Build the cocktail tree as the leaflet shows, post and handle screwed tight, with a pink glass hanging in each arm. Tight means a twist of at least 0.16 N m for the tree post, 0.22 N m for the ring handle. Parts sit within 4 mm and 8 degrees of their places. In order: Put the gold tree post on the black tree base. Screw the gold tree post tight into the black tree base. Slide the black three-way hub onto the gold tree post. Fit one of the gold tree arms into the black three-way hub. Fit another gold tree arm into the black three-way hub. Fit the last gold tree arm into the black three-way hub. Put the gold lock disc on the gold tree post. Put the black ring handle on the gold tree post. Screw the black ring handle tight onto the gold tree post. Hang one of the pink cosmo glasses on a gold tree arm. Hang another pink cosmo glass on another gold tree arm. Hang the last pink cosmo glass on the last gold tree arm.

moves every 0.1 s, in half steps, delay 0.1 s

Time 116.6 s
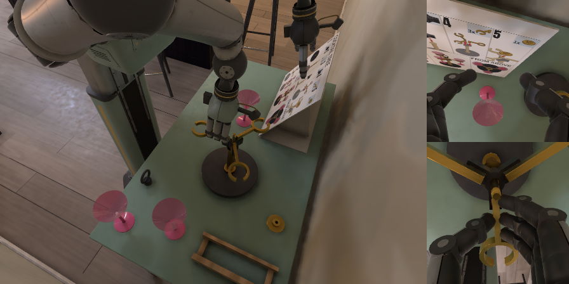C554 R512638359495600495462494408002t500488645i523509646m500508647r477508647e483522311 L576613404526595483471491405050t500535645i523401632m500467646r477398629e557528488

Rt500499500i500501500m500501500r500501500
hold
Rt500499499i500501499m500501499r500501499
Ri500501500
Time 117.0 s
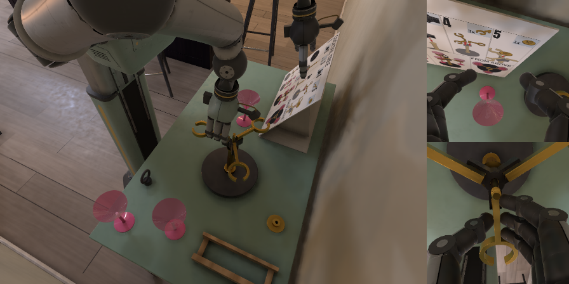C554 R512638359495600495462494408006t500486645i523511646m500510647r477509647e483523311 L576613404526595483471491405050t500535645i523401632m500467646r477398629e557528488

Rt500496500i500505500m500505500r500504500
Rt500495500m500506500r500506500
hold
Rt500498500
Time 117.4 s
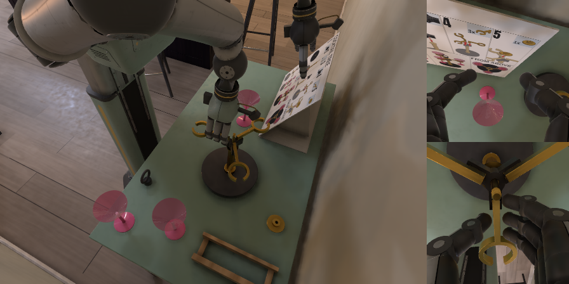C554 R512638359495600495462494408015t500482645i523515646m500515646r477514647e483523311 L576613404526595483471491405050t500535645i523401632m500467646r477398629e557528488

Rt500501500r500502500
Rt500501500
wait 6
Rt500498501i500504502m500502501r500503501
Rt500485505i500518504m500515504r500523505
Rt500467506i500553501m500535505r500553501
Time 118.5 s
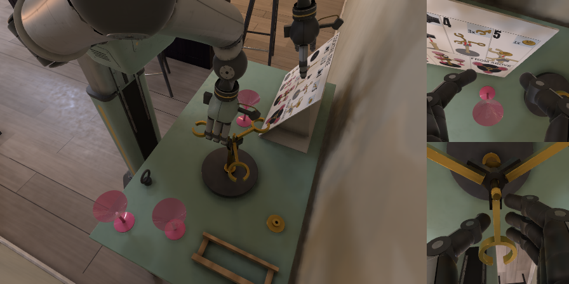C554 R512638359495600495462494408022t500480646i523520648m500519648r477521648e483523311 L576613404526595483471491405050t500535645i523401632m500467646r477398629e557528488

Rt500452502i500575487m500549501r500575486
Rt500454496i500567480m500544496r500564479
Rm500528494
Rt500482495i500518488m500513496
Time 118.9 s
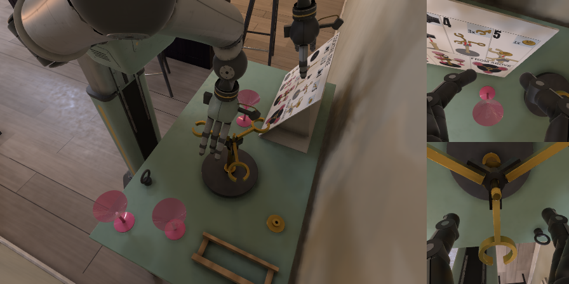C554 R512638359495600495462494408118t500433648i523596635m500569648r477595635e483523311 L576613404526595483471491405050t500535645i523401632m500467646r477398629e557528488

Ri500507494r500507495
Rr500504497
R498492500t500498499
R498478500i500503497
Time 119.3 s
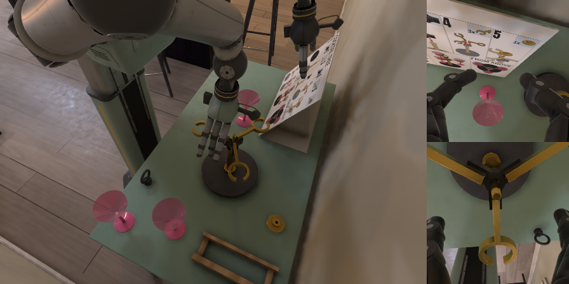C554 R512638359495600495462494408126t500425645i523600632m500574647r477603629e482522311 L576613404526595483471491405050t500535645i523401632m500467646r477398629e557528488

R506466492500504496500
R518460472500510492500r500501499
R533458451502516486500t500503500i500503497m500497500
R545462437502524478500t500506500m500493500
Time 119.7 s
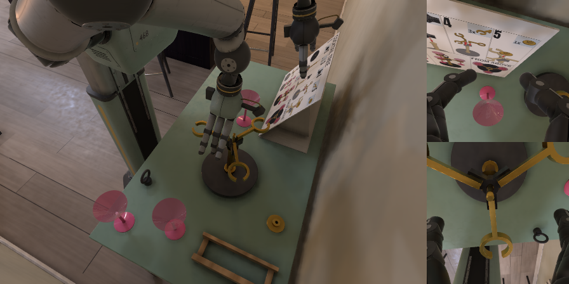C554 R515631355499600495458495409126t500425645i523600632m500574647r477601630e478519310 L576613404526595483471491405050t500535645i523401632m500467646r477398629e557528488

R551468429501530470500t500509500m500491500
R555472427501532466500t500511500m500490500e449502461
R555480431501530468500t500510500m500490500e459508467
R559490431500530474500t500508500m500489500e476516474
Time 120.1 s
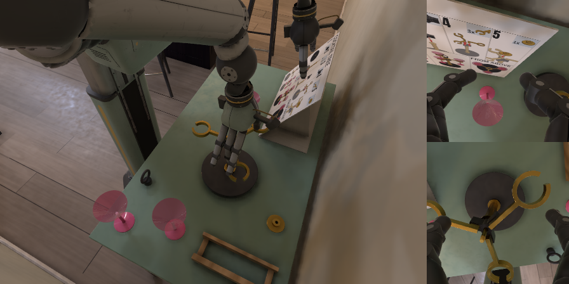C554 R528624340520598495439508421110t500435645i523599632m500563647r477601630e466518300 L576613404526595483471491405050t500535645i523401632m500467646r477398629e557528488

R561502431500532482500t500506500m500489500e494524480
R561516429502532488500t500506499m500489499e510528488
R557532433504532492500t500506499m500489499
R553548441504532492500t500507499m500489500e528554486
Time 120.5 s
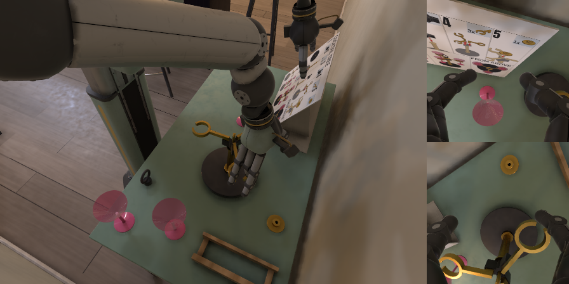C554 R543627323530595490422518440087t500444645i523599632m500548646r477601630e465525295 L576613404526595483471491405050t500535645i523401632m500467646r477398629e557528488

R545564451506530494500t500508500m500489501e530572483
R535574461506530494500t500509500m500488501e530572487
R529582469508532496500t500509500m500489500e530576491
R522588476510530500500t500509500m500495500e532584495
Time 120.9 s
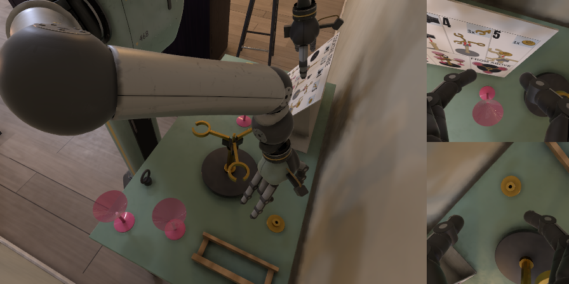C554 R553643313530595488411524462065t500452645i523599632m500535647r477601630e471540292 L576613404526595483471491405050t500535645i523401632m500467646r477398629e557528488

R516592482512530508500t500509500m500496500e540580507
R514592486514532518500t500509500m500498500
R510586490516532524500t500510500
R508576494518532528500t500502500i500503497m500495499r500501499
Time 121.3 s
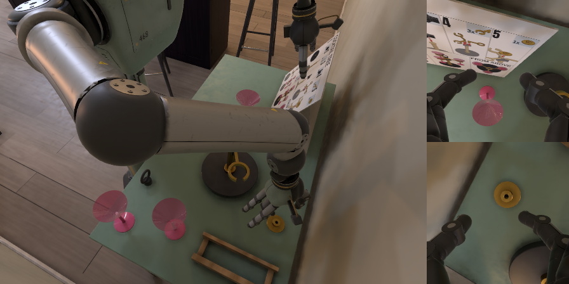C554 R556664309515599493402514486052t500462645i523599632m500532647r477601630e482556297 L576613404526595483471491405050t500535645i523401632m500467646r477398629e557528488

R504554496514528524500t500507499i500501499m500487497r500499501
R502536500510522518500t500502500i500503497m500500499r500501499
R500520500506514510500m500501500r500502498
Rt500502500i500503498m500507501
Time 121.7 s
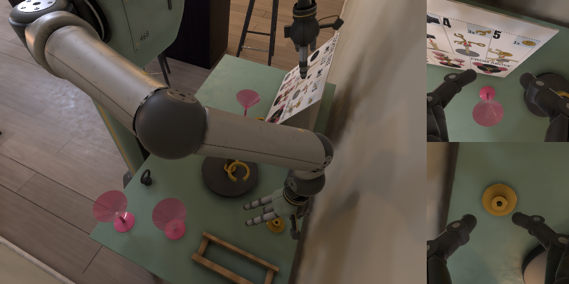C554 R557673309500600500400500504044t500466645i523598633m500527646r477601631e491565305 L576613404526595483471491405050t500535645i523401632m500467646r477398629e557528488

Rm500504501
Ri500504496r500503497
hold
R496506500
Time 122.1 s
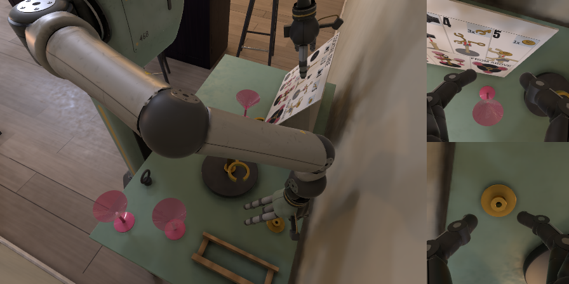C554 R557673309500600500400500504046t500467645i523601630m500531646r477601631e491565305 L576613404526595483471491405050t500535645i523401632m500467646r477398629e557528488

R494522500
R494536500498500500500
R496536500
R496532502
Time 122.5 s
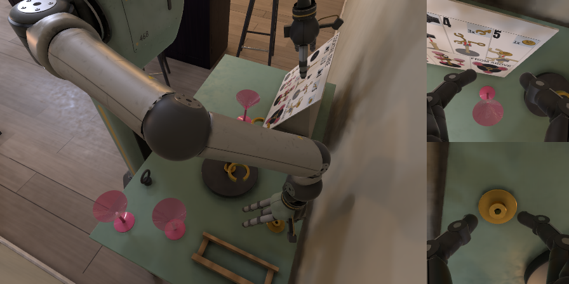C554 R556680309500600500400500504046t500467645i523602629m500531646r477601631e492569306 L576613404526595483471491405050t500535645i523401632m500467646r477398629e557528488

R498524502
R496516502
R496506500
hold
